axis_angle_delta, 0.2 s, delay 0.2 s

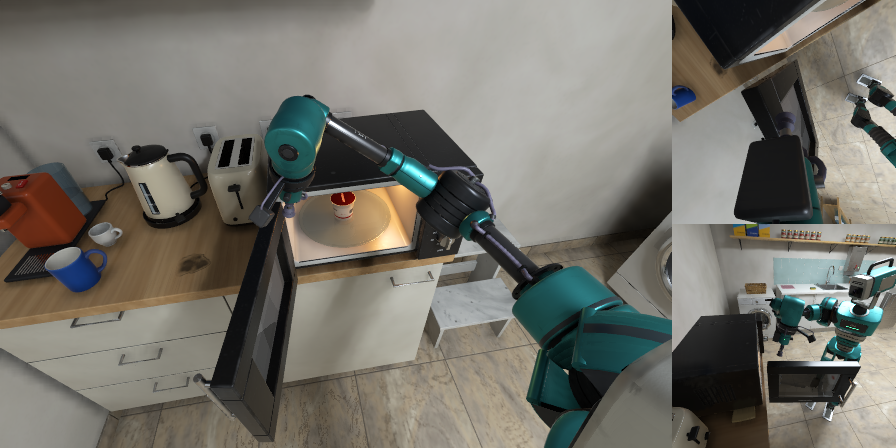R 553 -200 1136, 33 -7 -94, -84 -48 -26, 40. Camera 215 81 1492, 47 -57 -67, -80 -59 -5

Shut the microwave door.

position: 1.8 10.4 2.8; rotation: -0.90 0.42 -0.11 12.0
